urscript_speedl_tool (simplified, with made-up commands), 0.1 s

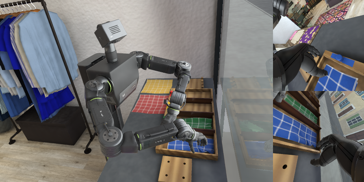R 184 738 670, 12 98 -12, 71 0 71, 44, tips 12 11 105, 18 67 106, 3 67 105, -11 68 102, -23 70 92. L 55 737 794, 0 100 0, 71 0 70, 58, tips 12 -4 105, 18 -75 106, 3 -74 105, -10 -74 103, -23 -73 92. Base. Camera 844, -7 49 87, 99 15 0

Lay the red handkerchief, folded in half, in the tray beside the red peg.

right: speedl(in_tool([-0.005, -0.005, 0.004, 0.00, 0.00, 0.00]), a=5)
right: rq_move(116)
right: set_thumb([0.000, 0.000, 0.000])
right: set_index([0.000, 0.000, 0.000])
right: set_middle([0.000, 0.000, 0.000])
right: set_ring([0.000, 0.000, 0.000])
right: set_little([0.000, 0.000, 0.000])
left: speedl(in_tool([-0.006, -0.005, 0.002, 0.00, 0.00, 0.00]), a=5)
left: rq_move(73)
left: set_thumb([0.000, 0.000, 0.000])
left: set_index([0.000, 0.000, 0.000])
left: set_middle([0.000, 0.000, 0.000])
left: set_ring([0.000, 0.000, 0.000])
left: set_little([0.000, 0.000, 0.000])
set_base([-0.054, 0.042, 0.09])
